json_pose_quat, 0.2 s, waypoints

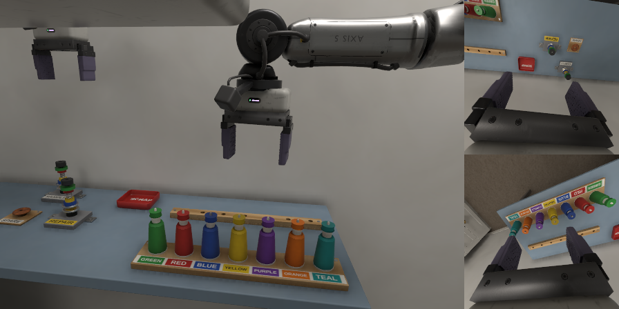R 292 -137 255, 0 0 -100, 10 100 0, 80. L 405 302 368, 0 0 -100, 0 100 0, 94. Base. Camera -161 -188 378, 94 19 -27, 20 -98 2
{"right": {"position": [0.292, -0.137, 0.255], "rotation": [0.001, 0.049, 0.999, 0.000], "gripper": 0.080}, "left": {"position": [0.405, 0.302, 0.368], "rotation": [0.001, 0.001, -1.000, 0.000], "gripper": 0.094}, "base": [0.000, 0.000, 0.000]}

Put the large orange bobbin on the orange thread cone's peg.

{"right": {"position": [0.278, -0.119, 0.275], "rotation": [0.001, 0.005, 1.000, 0.000]}, "left": {"position": [0.405, 0.301, 0.368]}, "base": [0.001, 0.000, 0.000]}
